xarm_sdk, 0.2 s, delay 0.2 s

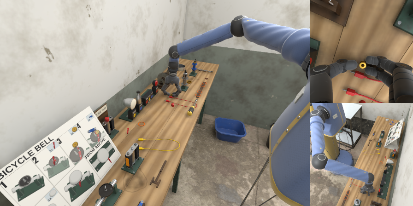R 805 -576 2, 0 0 -100, -91 -41 -1, 19, tips 0 -22 158, 15 20 160, -15 20 160. Base. Camera 333 610 736, 39 -75 -54, -88 -47 2
arm.set_servo_cartesian([805.3, -575.5, 2.1, -179.7, 0.0, -66.0])
arm.set_gripper_position(108)
arm.move_thumb(0.0, -21.7, 158.5)
arm.move_index(15.2, 19.8, 159.7)
arm.move_middle(-15.2, 20.3, 159.8)
base.move(0.0, 0.0, 0.0)

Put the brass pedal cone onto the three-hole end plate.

arm.set_servo_cartesian([804.2, -574.7, -1.8, -179.7, 0.0, -66.0])
arm.set_gripper_position(111)
arm.move_thumb(0.0, -21.8, 158.7)
arm.move_index(15.2, 19.9, 160.2)
arm.move_middle(-15.2, 20.2, 160.2)
